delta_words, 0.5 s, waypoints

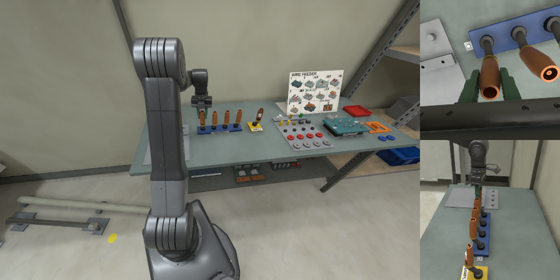R -45 484 686, 0 100 0, 100 0 -5, 30. Base. Camera 620, 0 70 71, 100 0 0

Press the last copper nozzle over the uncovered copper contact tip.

R down 20 close 30 B500499500
